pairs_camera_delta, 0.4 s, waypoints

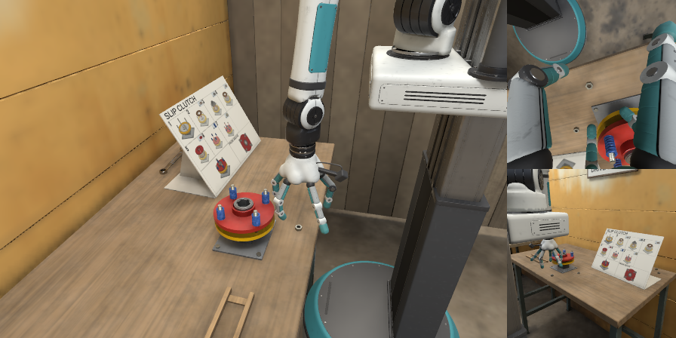R 119 91 822, 5 86 51, -100 5 0, 107, tips 0 -66 147, 112 -37 130, 35 47 146, -35 49 147, -111 -36 131. Base. Camera 591, -4 -86 -51

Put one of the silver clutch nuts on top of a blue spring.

position x=-1 y=+21 z=+21 rotation rx=-0.1 ry=-1.2 rz=-0.7 grip=-30 thumb thumb_x=+0 thumb_y=+13 thumb_z=+0 index index_x=+1 index_y=+0 index_z=-1 middle middle_x=-11 middle_y=-15 middle_z=-4 ring ring_x=+11 ring_y=-15 ring_z=-3 little little_x=-1 little_y=+0 little_z=-1 | base forward=+0 left=+0 turn_left=+0.0
